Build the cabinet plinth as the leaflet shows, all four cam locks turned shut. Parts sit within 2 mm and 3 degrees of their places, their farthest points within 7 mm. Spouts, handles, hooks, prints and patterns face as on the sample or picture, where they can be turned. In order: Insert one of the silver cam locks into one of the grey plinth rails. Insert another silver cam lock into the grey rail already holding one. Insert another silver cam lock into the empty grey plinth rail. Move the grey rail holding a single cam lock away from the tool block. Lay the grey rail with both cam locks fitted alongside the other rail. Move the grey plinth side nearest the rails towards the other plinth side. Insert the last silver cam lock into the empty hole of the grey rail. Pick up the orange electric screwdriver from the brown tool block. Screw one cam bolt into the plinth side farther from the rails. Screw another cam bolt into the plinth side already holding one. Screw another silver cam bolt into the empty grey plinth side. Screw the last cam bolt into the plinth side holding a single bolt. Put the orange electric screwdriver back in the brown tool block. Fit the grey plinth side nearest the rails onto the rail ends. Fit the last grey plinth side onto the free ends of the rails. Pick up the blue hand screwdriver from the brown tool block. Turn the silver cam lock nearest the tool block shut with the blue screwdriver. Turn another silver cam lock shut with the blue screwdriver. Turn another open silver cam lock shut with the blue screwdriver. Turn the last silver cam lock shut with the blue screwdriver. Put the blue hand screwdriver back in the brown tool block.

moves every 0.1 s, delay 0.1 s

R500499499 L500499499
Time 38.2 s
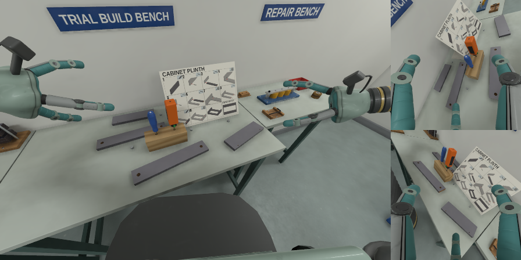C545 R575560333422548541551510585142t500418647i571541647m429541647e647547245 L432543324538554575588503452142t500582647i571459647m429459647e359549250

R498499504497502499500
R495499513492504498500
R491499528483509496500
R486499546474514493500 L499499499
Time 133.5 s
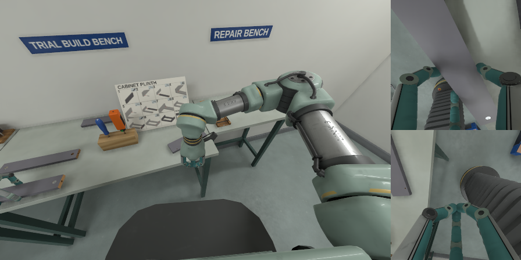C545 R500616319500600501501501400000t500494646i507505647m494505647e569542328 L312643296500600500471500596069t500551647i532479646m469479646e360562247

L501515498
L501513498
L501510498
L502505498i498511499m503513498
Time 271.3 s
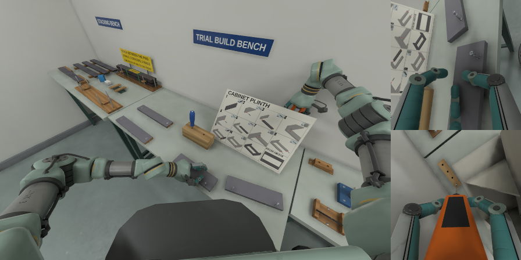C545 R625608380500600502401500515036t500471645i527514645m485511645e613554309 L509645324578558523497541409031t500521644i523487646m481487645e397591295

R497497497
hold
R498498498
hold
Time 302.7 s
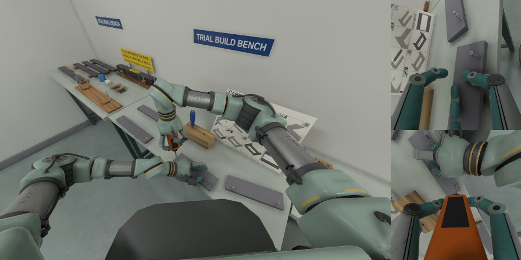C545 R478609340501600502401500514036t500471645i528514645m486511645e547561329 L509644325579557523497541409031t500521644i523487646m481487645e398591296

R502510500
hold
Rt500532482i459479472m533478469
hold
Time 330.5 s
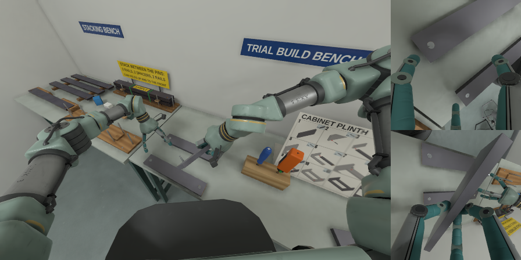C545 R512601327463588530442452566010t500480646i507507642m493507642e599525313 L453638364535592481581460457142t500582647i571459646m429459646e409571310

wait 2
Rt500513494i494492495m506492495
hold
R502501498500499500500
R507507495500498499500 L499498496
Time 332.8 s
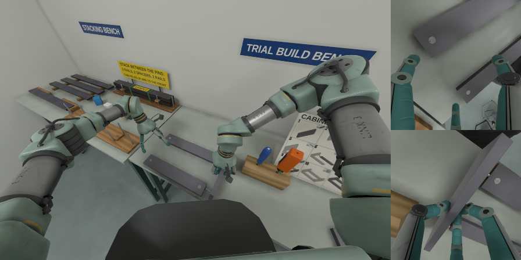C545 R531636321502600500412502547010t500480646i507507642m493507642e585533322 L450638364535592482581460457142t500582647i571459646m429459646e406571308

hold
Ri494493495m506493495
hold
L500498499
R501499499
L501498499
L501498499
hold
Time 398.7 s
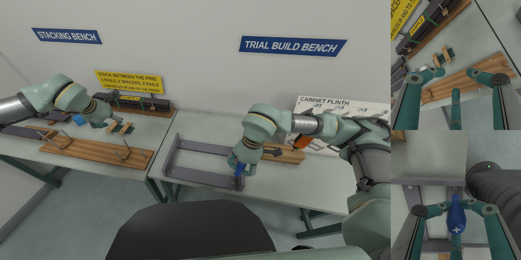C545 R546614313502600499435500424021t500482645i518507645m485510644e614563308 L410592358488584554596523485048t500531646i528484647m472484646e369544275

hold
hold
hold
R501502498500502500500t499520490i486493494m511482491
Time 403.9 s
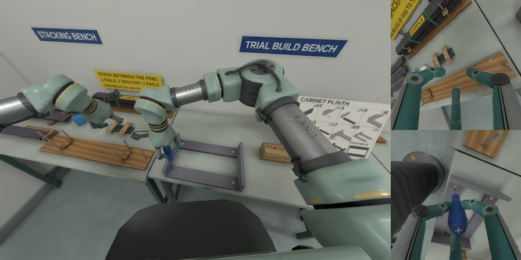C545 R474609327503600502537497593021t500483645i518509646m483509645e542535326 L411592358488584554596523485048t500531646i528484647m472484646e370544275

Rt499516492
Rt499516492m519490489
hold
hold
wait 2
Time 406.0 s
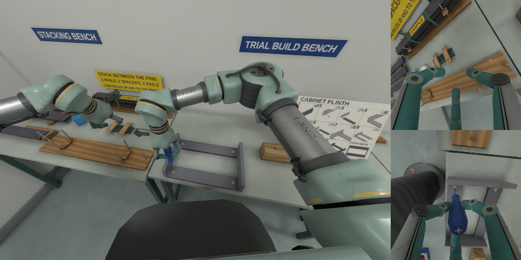C545 R475611327502600504562496578021t500484645i517509646m483510645e542537327 L411592358488584554596523485048t500531646i528484647m472484646e370544275

R501503500500506500500
R501504499500503500500
R501505499
R501505499
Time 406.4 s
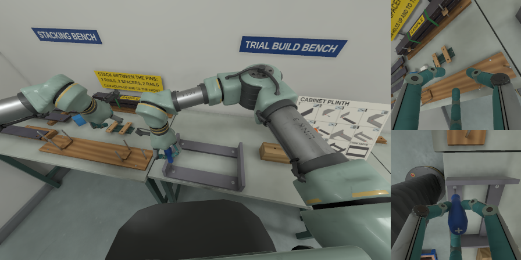C545 R475612327502600504566496575021t500484645i517509646m483510645e542539327 L411592358488584554596523485048t500531646i528484647m472484646e370544275

R501505499
R501503499
hold
hold
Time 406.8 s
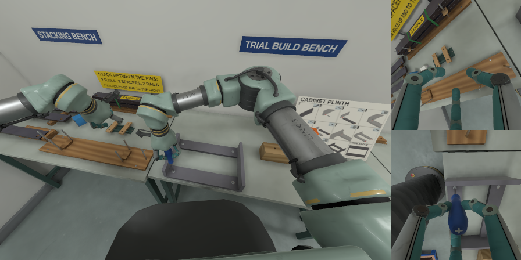C545 R474613327502600504567496575021t500484645i517509646m483510645e542539327 L411592358488584554596523485048t500531646i528484647m472484646e370544275

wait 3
Rt499515492i479489487m521491488
Rt499515492
R502500499500505500500t499515493
R502502499500515500500
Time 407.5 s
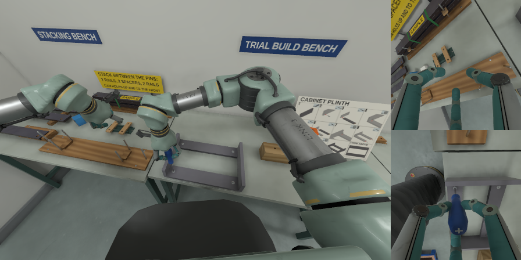C545 R475614327502600504567496575021t500484645i517509646m483510645e542540327 L411592358488584554596523485048t500531646i528484647m472484646e370544275

R502505500500529500500
R502507500500543500500
R502507500500552500500
R502506500500558500500t499513493i478490488
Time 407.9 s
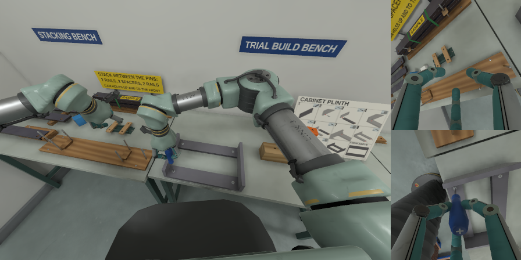C545 R474614328503600503587496550021t500484645i518509645m484511645e542541328 L411592358488584554596523485048t500531646i528484647m472484646e370544275

R501506500500560499500t499513493i477491488m519488489
R502505500500561499500
R502505499500561499500
R503505498500562500500
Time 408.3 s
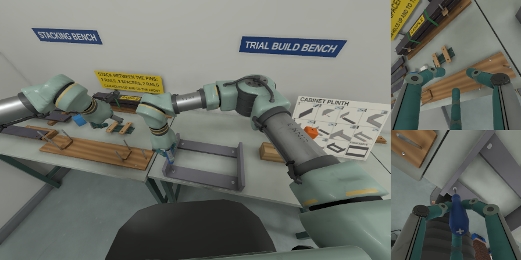C545 R474614328504600501599496488021t500485644i519509645m485512645e542545328 L411592358488584554596523485048t500531646i528484647m472484646e370544275

R503505499500562500500
R504504500499562500500
R504504500499561500500t499513494i476492488m518487489
R504504500499561500500
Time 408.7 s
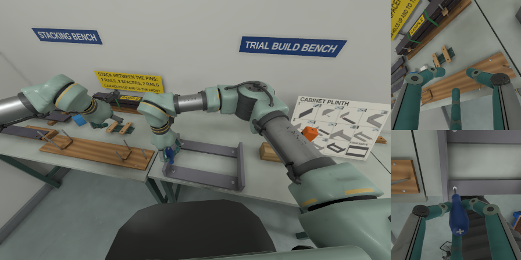C545 R475614328503600498564496423021t500485644i518509645m484511645e543550328 L411592358488584554596523485048t500531646i528484647m472484646e370544275

R503504498500561500500
R502504498500562499500
R502504498500562499500
R504504498499562500500
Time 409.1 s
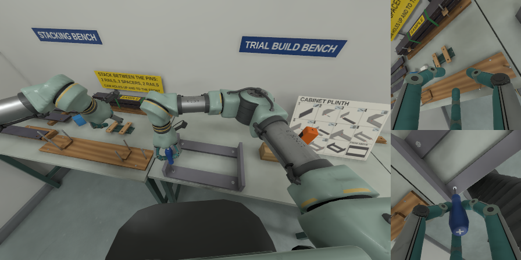C545 R475614328501600496502496400021t500485644i518510645m484511645e545555328 L411592358488584554596523485048t500531646i528484647m472484646e370544275

R503503498499561500500t499513494i476491487
R503503497500556500500
R503503497500549500500
R502503498500535500500
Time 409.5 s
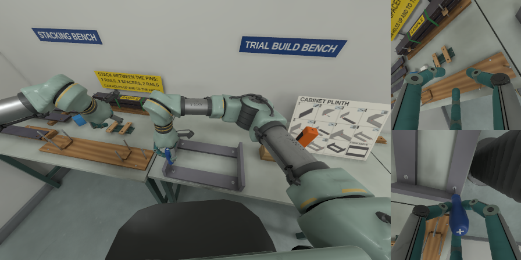C545 R475614328498600496449496414021t500484644i518510645m483511645e546559328 L411592358488584554596523485048t500531646i528484647m472484646e370544275

R502503498500521500500
hold
Rt499512494i476493487m519487488
hold
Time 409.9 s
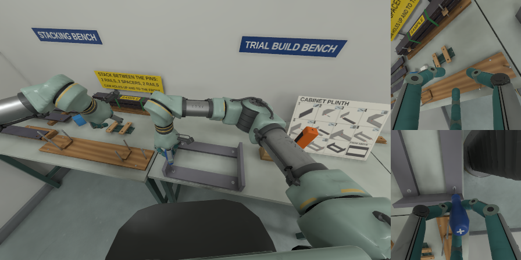C545 R475614327497600497430496428021t500485644i518509645m484512645e547562328 L411592358488584554596523485048t500531646i528484647m472484646e370544275

hold
R502503500499501500500
R502503500499504500500
R502503499500508500500
R502502498500512500500t500512495i475494487m519486488
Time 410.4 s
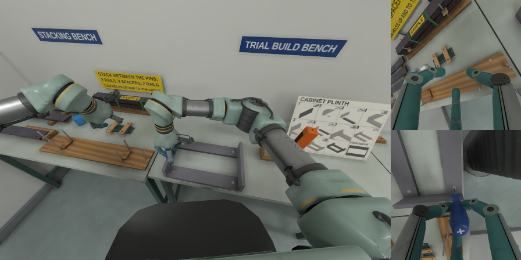C545 R475614328497600496428495431021t500485644i519509645m485512645e547563328 L411592358488584554596523485048t500531646i528484647m472484646e370544275

R502502498500516500500
R502503498500518500500i474495487m518484488
R502503498500519500500
R502502498500516500500
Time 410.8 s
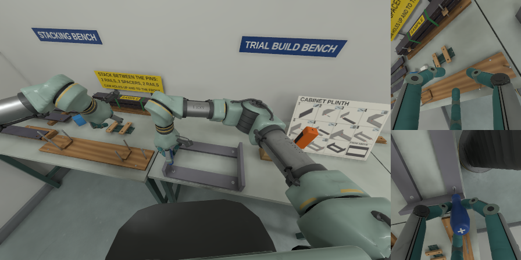C545 R476614327497600497417496444021t500485645i520508645m486514645e547564328 L411592358488584554596523485048t500531646i528484647m472484646e370544275

R502502499499512500500t500511495i472497487m516481488
R501503500499509500500
R501499499500500500500i471498486m515480487
hold
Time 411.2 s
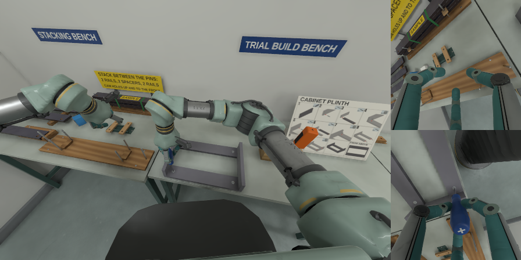C545 R476614328496600497412495452021t500485645i520508645m486514645e547565328 L411592358488584554596523485048t500531646i528484647m472484646e370544275

hold
Rt500512494i478492488m522489488
Ri485489490m526495488
Ri488487491m528497488
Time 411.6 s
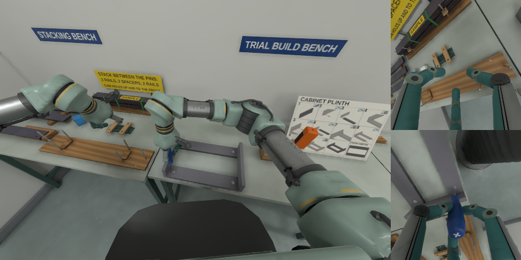C545 R476614327496600497414496450022t500485645i508516643m477504645e547564328 L411592358489584554596523485048t500531646i528484647m472484646e370544275

hold
Ri486486490m528496487
hold
Rt499511495i483486489m527494487
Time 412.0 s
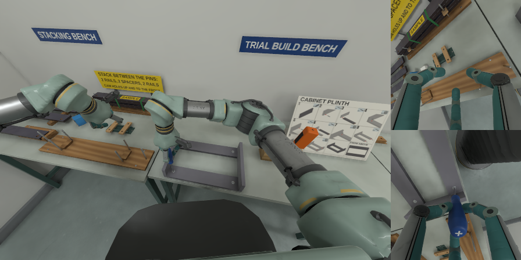C545 R476614327496600497414496450021t500485645i514513645m480509645e547564328 L411592358488584554596523485048t500531646i528484647m472484646e370544275

hold
R502500499500496500500
R501499499500489500500
R501496500500484500500
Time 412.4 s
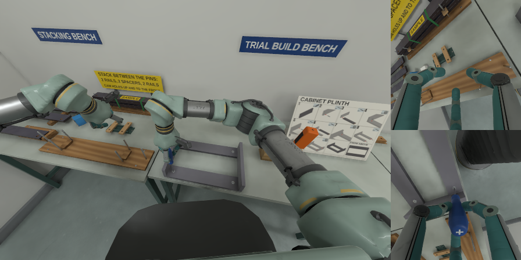C545 R476613327496600497415496447021t500484645i516511645m482510645e548564328 L411592358488584554596523485048t500531646i528484647m472484646e370544275

R501491500500482500500
R501486502500481500500t499512494i479488487
R502484505501477500500
R504487512501467500500
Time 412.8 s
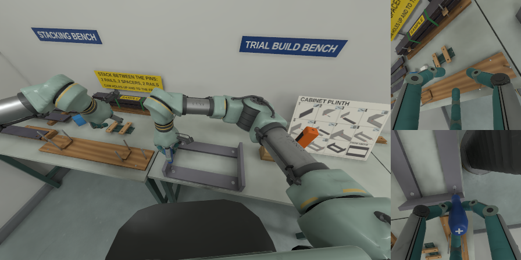C545 R476611328497600496426496433021t500484645i516511645m482510645e547561328 L411592358488584554596523485048t500531646i528484647m472484646e370544275

R506491519502455500500
R506495526502444499500
R506497529502437499500
R506498530502433499500
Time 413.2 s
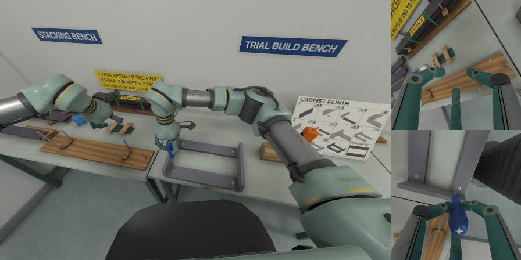C545 R477609334499600497467497406021t500484645i516511645m482510645e548554329 L411592358488584554596523485048t500531646i528484647m472484646e370544275

R507498531501431500500t499512494i479488487m524493487
R507498531501431500500e494485499
R506498530501431499500e492486498
R506498530501430499500e490488498
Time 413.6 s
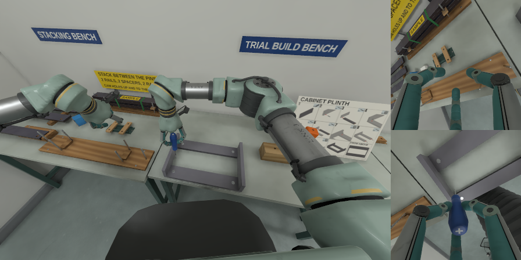C545 R479609344502600499540498408021t500484645i517511645m483511645e547546328 L411592358488584554596523485048t500531646i528484647m472484646e370544275

R505499530500430498500e487489497
R506499530500430498500
R506499530500430498500
R506499531499430498500
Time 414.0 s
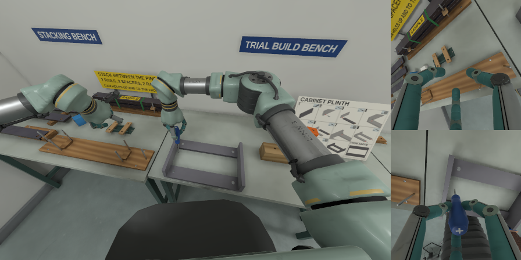C545 R480609354504600501592497462021t500484645i517510645m483511645e544542327 L411592358488584554596523485048t500531646i528484647m472484646e370544275

R507499530499430498500
R506499529499433497500
R506499527499436497500
R505498523499445497500
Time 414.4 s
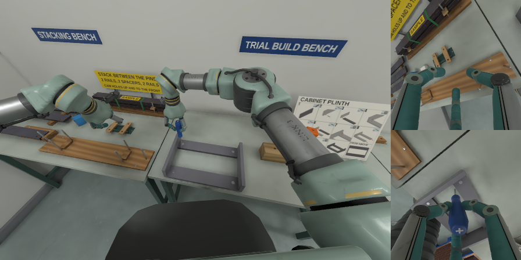C545 R482609364505600503593494535021t500484645i517510645m483511645e540540327 L411592358488584554596523485048t500531646i528484647m472484646e370544275

R505498518499457498500
R504498512499471499500
hold
R503499502
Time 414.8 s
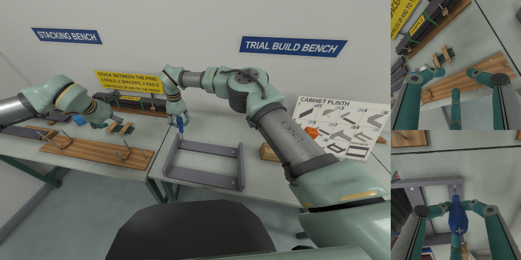C545 R483609371506600504567493574021t500484645i517510645m483511645e536540326 L411592358488584554596523485048t500531646i528484647m472484646e370544275

hold
R502499498
hold
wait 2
R502501497501501502500
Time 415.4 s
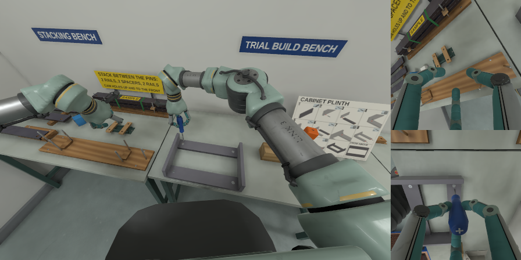C545 R483610371506600504565493575021t500484645i517510645m483511645e536540326 L411592358488584554596523485048t500531646i528484647m472484646e370544275

R502503497501502504500
R501505495502502504500
R501505496
R501505496501501502500
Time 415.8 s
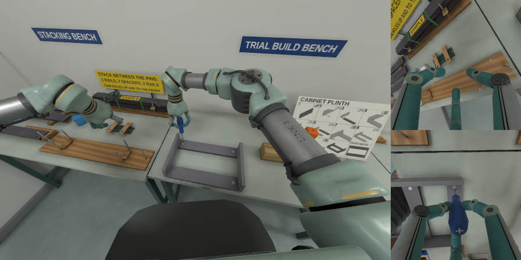C545 R483611370503600506567494574021t500484645i517510645m483511645e539541326 L411592358488584554596523485048t500531646i528484647m472484646e370544275

R502505498
R502506498500500501500
R501506498
hold
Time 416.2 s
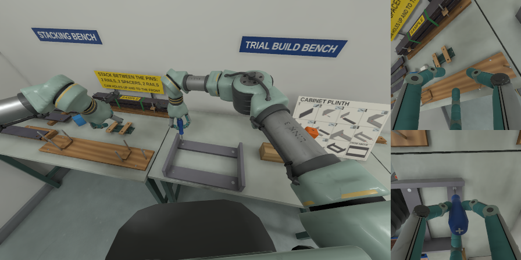C545 R483613370502600506567495574021t500484645i517510645m483511645e540542327 L411592358489584554596523485048t500531646i528484647m472484646e370544275

hold
hold
hold
R502500499500506500500
R501503499500516500500
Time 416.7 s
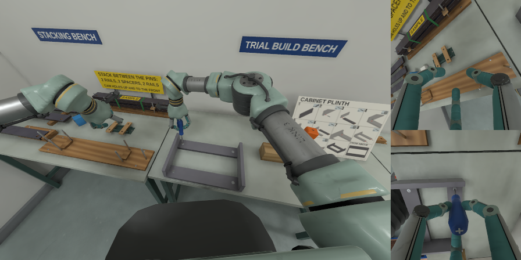C545 R483614370501600506567495574021t500484645i517510645m483511645e540543327 L411592358488584554596523485048t500531646i528484647m472484646e370544275

R501505500500530500500
R501508500500543500500
R502508500500553500500
R502506500500558500500t499511495
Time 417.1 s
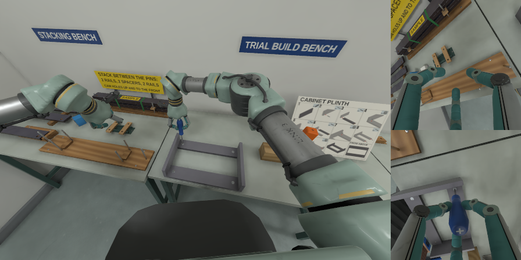C545 R482614371503600506584495554021t500484645i518510645m484512644e538544327 L411592358488584554596523485048t500531646i528484647m472484646e370544275

R502505501499561500500
R502506501499561500500t499511495i476490487m520489488
R503506501499562500500
R503506500499561500500
